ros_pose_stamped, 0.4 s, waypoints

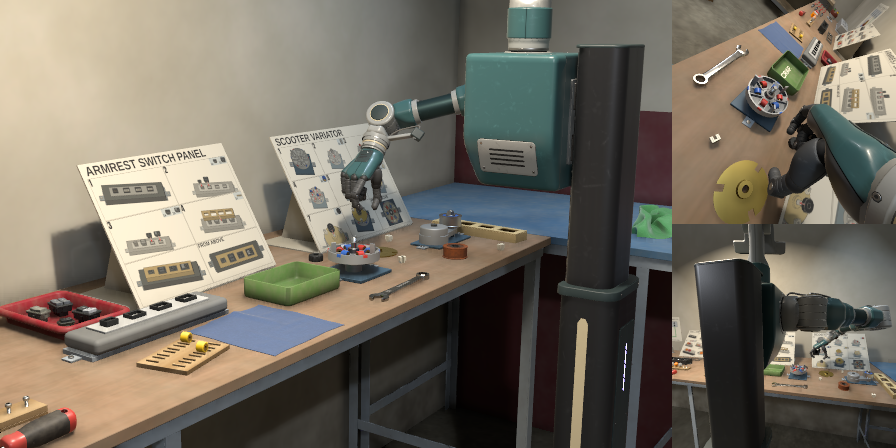R 532 -233 113, -2 0 -100, -5 100 0, 35, tips 16 10 116, 16 78 109, 6 43 74, -10 40 66, -22 39 60. Base. Camera -605 1492 515, 57 -80 -21, -82 -58 0
pose: {position: {x: 0.5321, y: -0.2333, z: 0.1129}, orientation: {x: 0.023, y: -1.000, z: -0.001, w: 0.008}}
gripper: {position: 0.0350}
thumb: {thumb_x: 0.0158, thumb_y: 0.0105, thumb_z: 0.1161}
index: {index_x: 0.0159, index_y: 0.0777, index_z: 0.1093}
middle: {middle_x: 0.0064, middle_y: 0.0433, middle_z: 0.0738}
ring: {ring_x: -0.0098, ring_y: 0.0401, ring_z: 0.0657}
little: {little_x: -0.0217, little_y: 0.0387, little_z: 0.0596}
base: {forward: 0.0000, left: 0.0000, turn_left: 0.000}

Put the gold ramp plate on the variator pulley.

pose: {position: {x: 0.5449, y: -0.2883, z: 0.0640}, orientation: {x: 0.186, y: -0.983, z: 0.001, w: 0.010}}
gripper: {position: 0.0254}
thumb: {thumb_x: 0.0166, thumb_y: 0.0192, thumb_z: 0.1065}
index: {index_x: 0.0161, index_y: 0.0752, index_z: 0.1079}
middle: {middle_x: 0.0064, middle_y: 0.0442, middle_z: 0.0739}
little: {little_x: -0.0210, little_y: 0.0395, little_z: 0.0589}
base: {forward: -0.0001, left: 0.0002, turn_left: 0.000}
